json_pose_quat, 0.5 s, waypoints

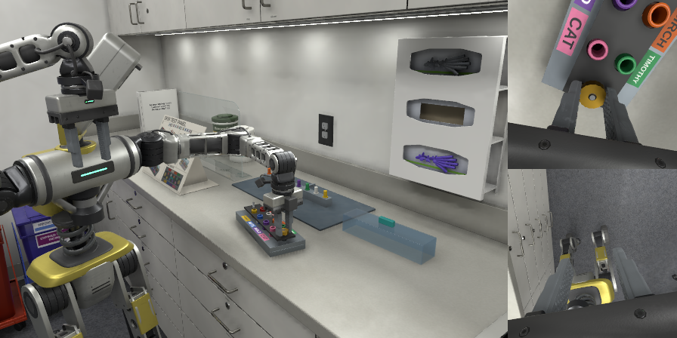R 369 -135 406, 0 0 -100, 0 -100 0, 47. L 444 377 65, 0 0 -100, 26 97 0, 26. Base. Camera 1080 -510 610, -61 73 -31, 77 63 -4
{"right": {"position": [0.369, -0.135, 0.406], "rotation": [0.000, 1.000, 0.000, 0.000], "gripper": 0.047}, "left": {"position": [0.444, 0.377, 0.065], "rotation": [0.001, 0.132, 0.991, 0.001], "gripper": 0.026}, "base": [0.000, 0.000, 0.000]}

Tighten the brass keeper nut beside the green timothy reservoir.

{"left": {"rotation": [0.001, 0.106, 0.994, 0.001], "gripper": 0.036}}
